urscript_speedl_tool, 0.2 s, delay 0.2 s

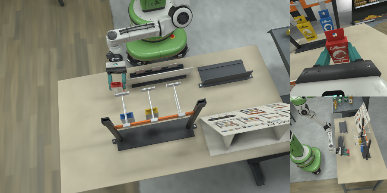R -180 964 450, 6 23 -97, -100 0 -6, 54. Base. Camera 1842, -4 92 38, 100 5 0

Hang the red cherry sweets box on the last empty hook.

speedl(in_tool([0.036, -0.229, 0.017, 0.09, 0.00, -0.03]), a=5)
rq_move(134)
set_base([0.000, 0.000, 0.00])
